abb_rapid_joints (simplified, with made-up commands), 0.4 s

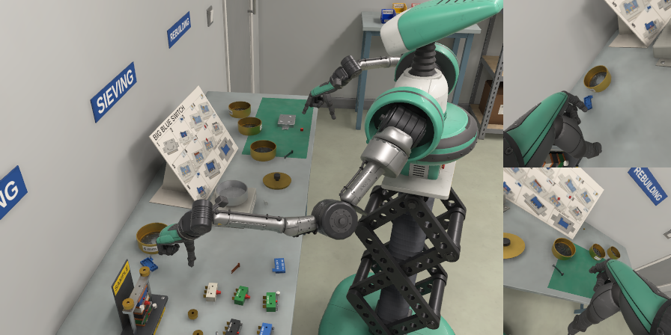R joints 43 74 -43 143 48 -82 63, 384 -204 173, 0 0 -100, 100 0 0, 72, tips 15 -12 123, 15 105 124, 6 44 75, -10 40 67, -21 39 60. L joints 26 46 19 64 56 -74 -41, 502 593 83, 3 1 -100, -99 15 -3, 44, tips 15 -6 125, 15 -87 125, 6 -44 75, -10 -40 66, -22 -39 60. Torso joints 316. Base. Camera -96 1335 953, 38 -75 -54, -90 -43 -2
T_ROB_R: MoveAbsJ [42.7,73.6,-42.8,143.4,47.9,-81.9,63.3], v10, fine, tool0;
T_ROB_R: g_MoveTo 72.0;
T_ROB_R: Set_thumb [15.1,-12.3,123.0];
T_ROB_R: Set_index [15.5,105.5,123.8];
T_ROB_R: Set_middle [5.9,43.9,74.7];
T_ROB_R: Set_ring [-10.1,40.1,66.5];
T_ROB_R: Set_little [-21.3,38.6,60.3];
T_ROB_L: MoveAbsJ [25.9,46.4,18.5,64.2,56.4,-74.1,-41.3], v10, fine, tool0;
T_ROB_L: g_MoveTo 44.3;
T_ROB_L: Set_thumb [14.7,-6.2,124.7];
T_ROB_L: Set_index [14.9,-87.1,125.4];
T_ROB_L: Set_middle [6.2,-43.8,74.5];
T_ROB_L: Set_ring [-10.1,-40.1,66.1];
T_ROB_L: Set_little [-21.7,-39.3,59.6];
Set_torso [316.2];
Set_base [0.0,0.0,0.0];

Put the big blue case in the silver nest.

T_ROB_R: MoveAbsJ [42.8,73.3,-42.8,143.5,47.7,-82.2,63.4], v150, fine, tool0;
T_ROB_R: g_MoveTo 71.6;
T_ROB_R: Set_thumb [14.9,-12.0,123.1];
T_ROB_R: Set_index [15.7,105.6,124.2];
T_ROB_R: Set_middle [5.8,43.2,75.3];
T_ROB_R: Set_ring [-10.2,40.2,66.3];
T_ROB_R: Set_little [-21.0,38.4,60.5];
T_ROB_L: MoveAbsJ [26.3,46.6,18.4,63.4,56.6,-74.3,-41.6], v60, fine, tool0;
T_ROB_L: g_MoveTo 43.7;
T_ROB_L: Set_thumb [14.6,-6.4,124.4];
T_ROB_L: Set_index [14.8,-87.4,125.2];
T_ROB_L: Set_middle [6.2,-43.4,74.5];
T_ROB_L: Set_ring [-10.1,-40.2,65.7];
T_ROB_L: Set_little [-21.5,-39.3,59.5];
Set_base [-25.8,42.9,-4.9];
